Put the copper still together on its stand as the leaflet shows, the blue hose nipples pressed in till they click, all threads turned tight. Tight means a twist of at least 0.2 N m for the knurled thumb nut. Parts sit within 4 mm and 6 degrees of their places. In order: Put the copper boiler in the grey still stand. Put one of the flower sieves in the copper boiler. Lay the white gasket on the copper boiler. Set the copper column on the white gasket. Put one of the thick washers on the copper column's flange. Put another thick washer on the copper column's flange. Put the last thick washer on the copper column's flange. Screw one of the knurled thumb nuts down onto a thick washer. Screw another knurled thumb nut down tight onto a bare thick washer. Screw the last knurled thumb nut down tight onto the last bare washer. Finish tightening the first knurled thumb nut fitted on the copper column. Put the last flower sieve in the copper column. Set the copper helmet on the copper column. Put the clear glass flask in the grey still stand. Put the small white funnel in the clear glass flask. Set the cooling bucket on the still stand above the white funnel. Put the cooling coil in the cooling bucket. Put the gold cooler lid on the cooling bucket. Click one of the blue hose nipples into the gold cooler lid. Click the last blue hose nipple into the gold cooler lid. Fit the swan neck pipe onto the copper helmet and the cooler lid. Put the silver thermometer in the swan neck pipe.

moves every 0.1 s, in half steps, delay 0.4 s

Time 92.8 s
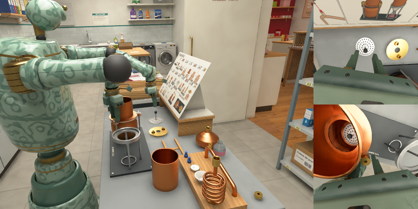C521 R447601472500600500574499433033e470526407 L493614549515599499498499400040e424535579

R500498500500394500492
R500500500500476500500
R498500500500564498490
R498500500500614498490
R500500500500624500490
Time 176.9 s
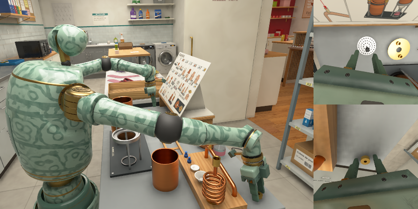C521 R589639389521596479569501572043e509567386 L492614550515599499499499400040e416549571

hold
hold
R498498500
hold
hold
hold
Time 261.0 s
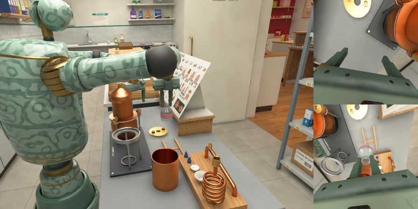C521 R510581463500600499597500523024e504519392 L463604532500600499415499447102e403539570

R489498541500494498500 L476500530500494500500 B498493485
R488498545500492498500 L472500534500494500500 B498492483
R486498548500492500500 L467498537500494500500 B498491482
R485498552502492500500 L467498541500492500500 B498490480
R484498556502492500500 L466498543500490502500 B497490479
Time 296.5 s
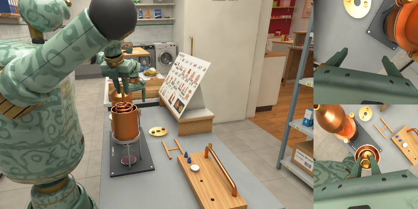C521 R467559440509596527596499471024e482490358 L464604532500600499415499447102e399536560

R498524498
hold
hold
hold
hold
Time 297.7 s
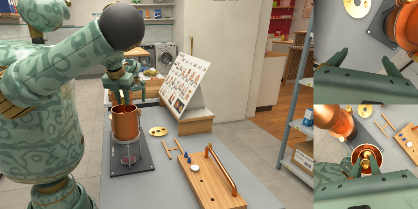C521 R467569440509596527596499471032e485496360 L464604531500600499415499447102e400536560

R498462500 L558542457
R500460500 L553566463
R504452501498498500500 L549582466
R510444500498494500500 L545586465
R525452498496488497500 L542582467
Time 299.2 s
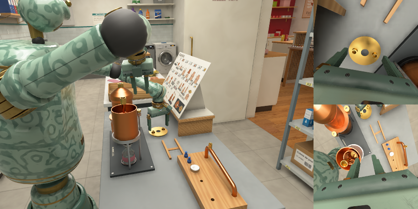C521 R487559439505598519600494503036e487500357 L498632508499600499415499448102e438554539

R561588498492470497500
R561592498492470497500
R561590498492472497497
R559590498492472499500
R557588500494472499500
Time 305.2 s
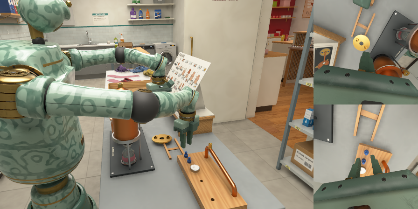C521 R530617437500600499573501568030e491547379 L501591478500600499410500457000e450531530

L502564513478526498537
L502566513476528496500
L502566513477528494523
L502570513477526492500
L500568512477526492500
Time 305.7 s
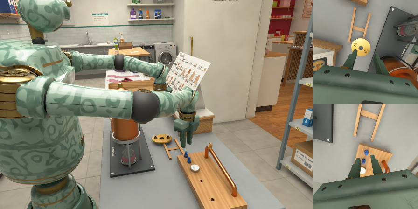C521 R530617437500600499573501568030e491547379 L501603481499599485404495474063e447542533

L500566512479524492500
L502560513481522493500
L501546508485516493500
L499530504491510494500
L500516502495506495500
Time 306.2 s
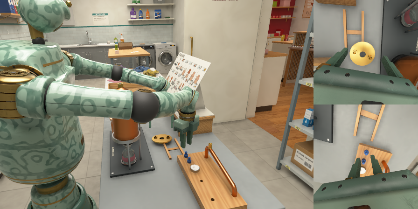C521 R530617437500600499573501568030e491547379 L502621484498594466400498499102e440557535

L500506500498502498500
hold
hold
hold
hold
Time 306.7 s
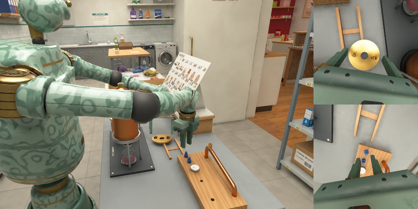C521 R530617437500600499573501568030e491547379 L502630486498590457401503510102e438565533

hold
L500510502502500500500
L501522504502500498500
L500526502502500498500
L500524500
L500514500
hold
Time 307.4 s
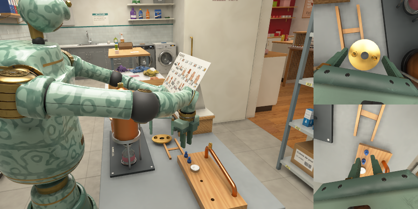C521 R530617437500600499573501568030e491547379 L503631486498590458401502510102e438565533

hold
L498498500500500500460
L498498500500500500460
L498498500500500500460
L498498500500500500490
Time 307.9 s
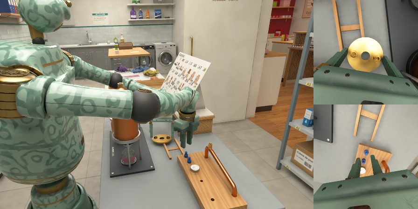C521 R530617438500600499573501568030e491547379 L503636487499591458401503510102e438567531

L500498500500500500490
L500498500500500500490
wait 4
L498480498
L497458495
L493428491500498500500
L486410485502496500500
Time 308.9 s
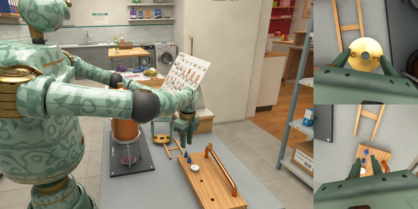C521 R530617437500600499573501568030e491547379 L503636487498591458401503510086e438567531

L480400476502496500500
L473398467502494502500e500446526
L472396465502494502500e504442521
L472396465502494502500
L472398465502494502500
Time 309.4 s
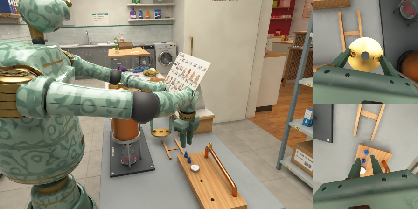C521 R530617438500600499573501568030e491547379 L501623485499591459400503508086e437562536

L472398465502494502500
L472396463502494502500
L470396462504492503500
L470396462504492503500
L470396462502494502500
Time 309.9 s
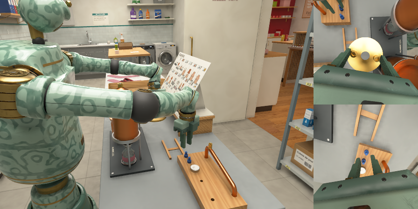C521 R530618437500600499573501568030e491547379 L495597476501592461400502503086e437548541

L466400460502492502500
L462404453504490501500
L455414443504490501500
L448424436504488503500
L441442429504486503500
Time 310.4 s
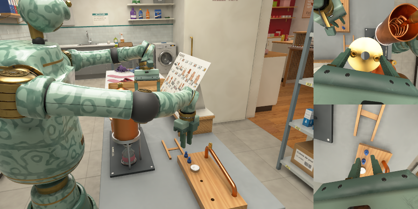C521 R530617437500600499573501568030e491547379 L487571467502593463400500496086e440532541

L440458427504486501500
L445484432504488501500
L453506443504490503500
L470524464502492502500
L485532481
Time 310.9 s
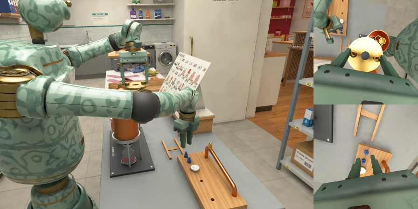C521 R530617437500600499573501568030e491547379 L475551452504594467401499486086e444513534

L495522495
hold
L498498500
hold
hold
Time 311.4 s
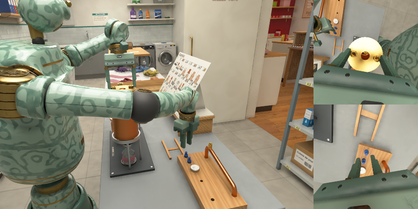C521 R530617437500600499573501568030e491547379 L465553440506595471403499477086e448508526

hold
hold
L499506492
L502512486
L502514488
L501512496500498500500
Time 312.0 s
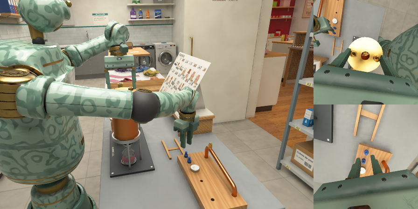C521 R530617437500600499573501568030e491547379 L465554440506595470403499477086e449508526

L498512500
L498516500
L498526500
L498534500
L498534500
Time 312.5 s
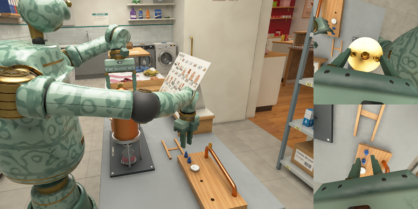C521 R530617437500600499573501568030e491547379 L466557438506595470403499477086e450510525

L498532500
L498526500
L498522500
L500518500
L498518500
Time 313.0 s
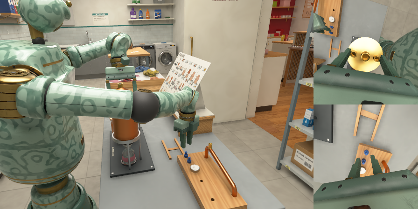C521 R530617438500600499573501568030e491547379 L465565438506595470403499477086e452514525

hold
L498502500
hold
hold
hold
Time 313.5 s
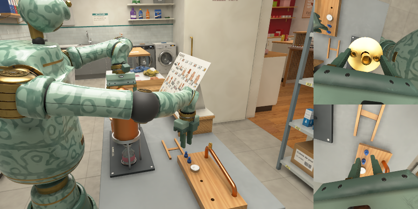C521 R530617437500600499573501568030e491547379 L465571438506595470403499477086e452519525

R500514502 L498502500500500500512
R500530502
R500544502
R500546502 L500498500
R500542500 L500484500
R500528500 L501466504
R498514500 L505446517502500500500
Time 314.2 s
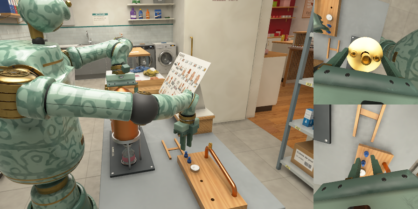C521 R530622438499600499573501568030e491549380 L465571438506595470403499477098e452519525

R500504500500500498471 L512436535502498500500
R500500500 L522438563504494503500
L527450588506492503496
L527460602506492503500
L524466610508490503494
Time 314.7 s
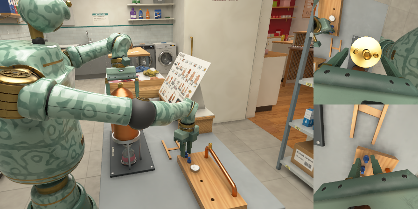C521 R530630438500600499573501568030e489554383 L466563441506596471403499477098e451515526

L515472610508490503500
L507474613508490503495
L494478615508490503500
L486482615510488504496
L474490615510488504500
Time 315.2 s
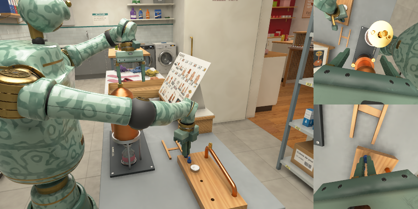C521 R530629438500600499573500568009e489554383 L473552464506597476405498469091e438510539

L462498611510490504500
L453514608508490503500
L446530600508490503500
L440544591508490503500
L435550582510490504497
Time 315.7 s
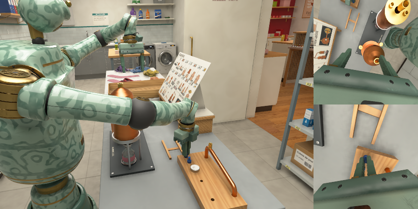C521 R530629438500600499573500568009e489554383 L469547494505598482408498460082e419511551

L432552576508492503500
L433550568508492501500
L446540552506494501500
L462528534504496503500
L481514517
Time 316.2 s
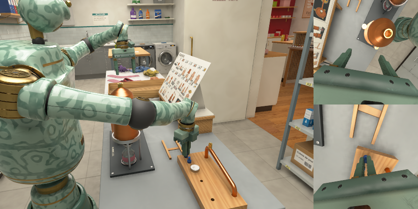C521 R530629438500600499573500568009e489554383 L455556517505599488412499453079e396520560

hold
L498500500
hold
hold
hold
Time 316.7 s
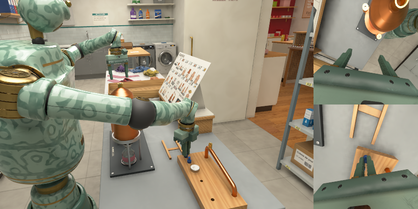C521 R530629438500600499573500568009e489554383 L445564527505599491414499449079e379528560

R500486500
R498468500
R492446499500498500500
R484430499500494502500
R467418500500486502500e518448469
R451410502500480502500
R439406502500476502500
